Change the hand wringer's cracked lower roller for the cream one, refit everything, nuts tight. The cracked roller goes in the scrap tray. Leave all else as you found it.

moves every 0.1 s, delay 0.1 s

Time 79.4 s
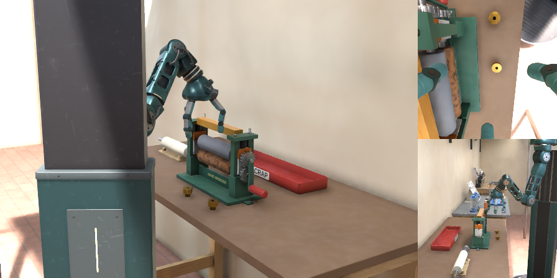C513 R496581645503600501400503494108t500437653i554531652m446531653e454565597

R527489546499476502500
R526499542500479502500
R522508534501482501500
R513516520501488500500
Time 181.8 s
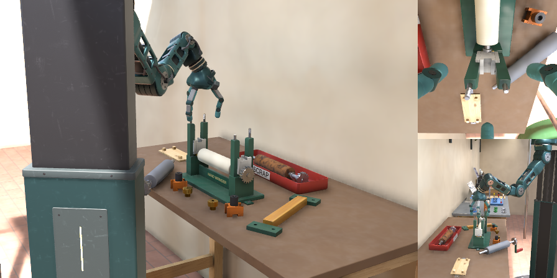C513 R494579696494599511400494498112t500435653i556532653m445532653e460544630

R475493490497505499500
R465507485496507499500
R462522485496508498500
R465534487496507498500
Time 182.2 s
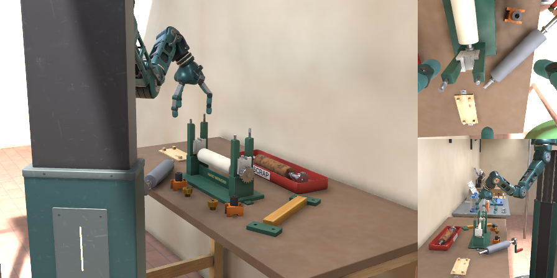C513 R482577691496600508400496506125t500429653i561535653m439535653e454546630

R470543489497506499500
R473546490497506500500
R475546491498505500500
R474546491498505499500
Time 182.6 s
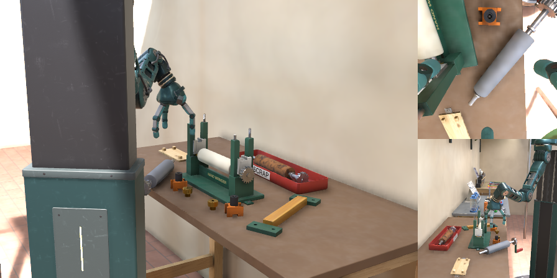C513 R469596686499600503401498516125t500429653i561535653m439535653e446552624

R474545491498504499500
R475542491498504500500
R482535493499503500500
R490526496499502500500
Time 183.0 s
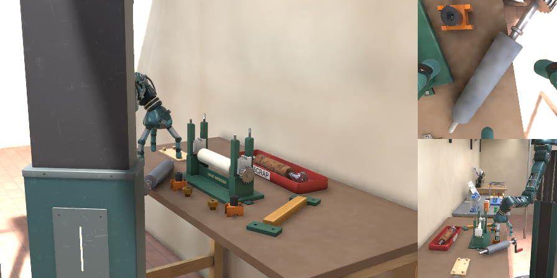C513 R458615682500600500402500522125t500429653i561535653m439535653e441555620

R495514498
hold
hold
hold
R500507500
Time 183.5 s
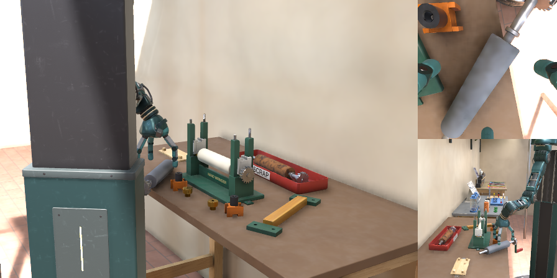C513 R456620682500600500403500523125t500429653i561535653m439535653e439555620

R500514501
R500520501
R500523501501500500500
R499520501
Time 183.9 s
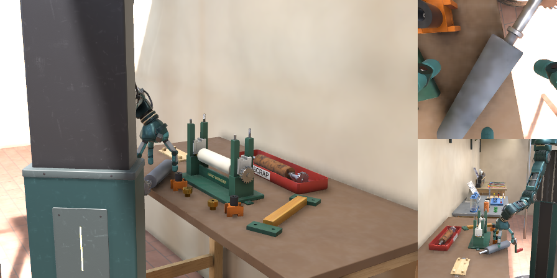C513 R456626682500600499403500523125t500429653i561535653m439535653e439555621

R500513500
R500507500
hold
hold
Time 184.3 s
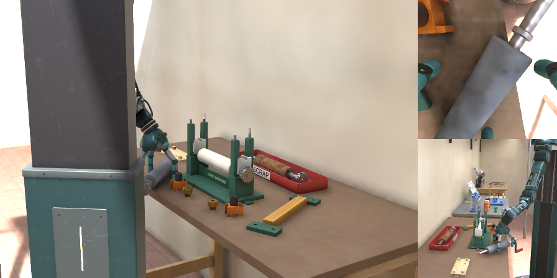C513 R456632682500600500403500523125t500429653i561535653m439535653e439553623

hold
Rt500523500i481489500m518489500
Rt500544500i475485500m524486500
Rt500536503i476486500m523487500
Rt500530500m513492499
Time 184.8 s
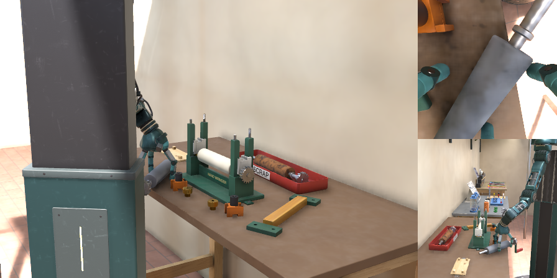C513 R456632682500600500403500523092t500449654i548528653m452528654e439553623

Rt500529496i492495499m507496499
Rt500535492i490494498m510494498
Rt500539487i486492497m513492497
Rt500539485i483490495m517490495
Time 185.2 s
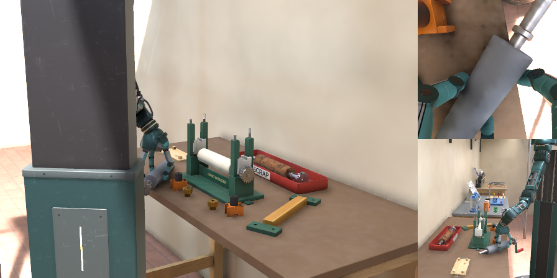C513 R457632682500600500403500523067t500466658i539523653m460523653e439553623

Ri480488494m520488494
Ri477487493m523487493
Ri474485492m525485492
hold
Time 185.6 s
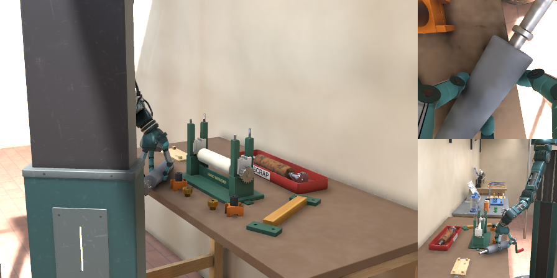C513 R456632682500600500403500523065t500466658i539522653m461522653e439553623

R500499500
R500493500
R501484500
R506467498500495499500
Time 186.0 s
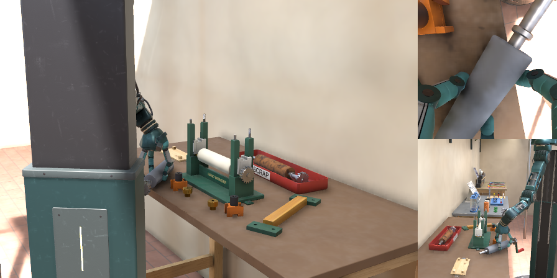C513 R456631682500600500403500523065t500466658i538522653m462522653e439554623

R512454492500490499500
R520453484500486500500
R527451479500484500500
R530454477500483500500
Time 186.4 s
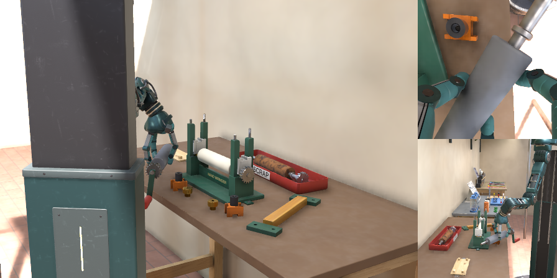C513 R462614677500600499400500507065t500466658i538522653m462522653e441559614

R530457476500483500500
R529460475499484499500
R528459476500485499500
R530459477500485500500
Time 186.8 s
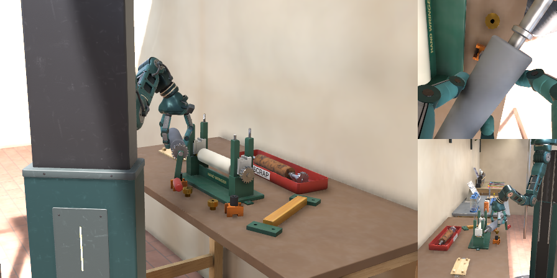C513 R475597666500600498401500483065t500466658i538522653m462522653e445564605

R532460480500486500500
R537463485501487499500
R542467491501488499500
R547474499501489500500
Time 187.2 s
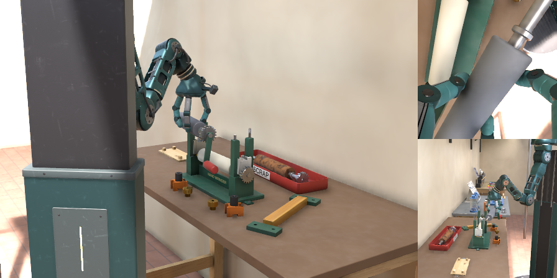C513 R490582659500600499407500463065t500466658i538522653m462522653e452563603

R548483506501490500500
R542493509501492499500
R532501509501494499500
R517513505501496500500
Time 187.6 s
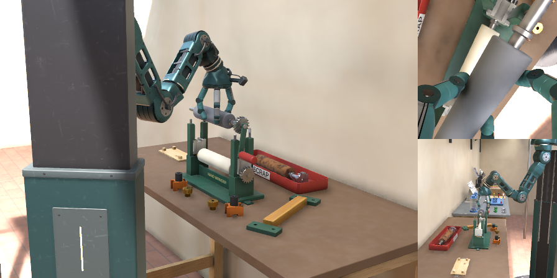C513 R510577661500600499413499450065t500466658i538522653m462522653e464559608

R505523501
R498534500
R497539500
R498535499
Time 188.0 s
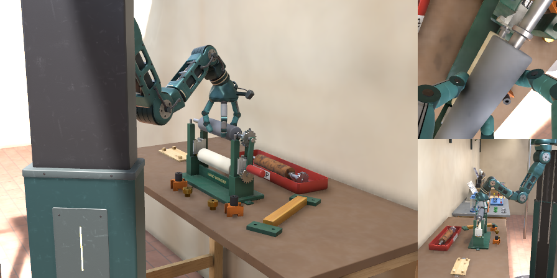C513 R513590662499600500414499448065t500466658i538522653m462522653e464560605

R499524499
R499510499
R499500500
hold
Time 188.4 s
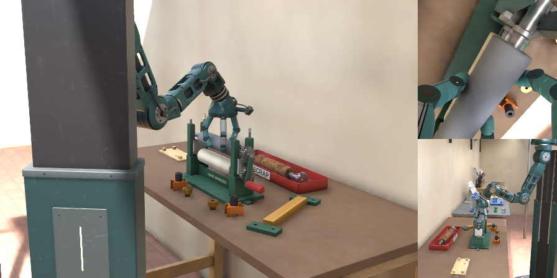C513 R513600662500600500414499448065t500466658i538522653m462522653e461562602

R499496499
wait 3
R499496499
hold
R499496499
hold
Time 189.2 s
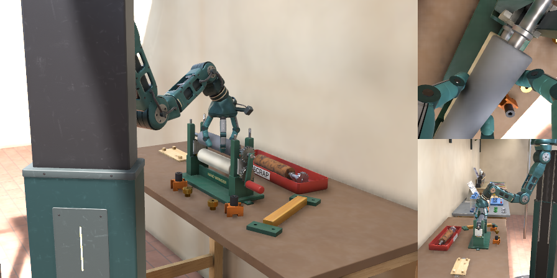C513 R513600662500600500414500448065t500466658i538522653m462522653e461562602

R500496499
R500498499
R500502499500499499500
R499506499
R499506500
R499503500
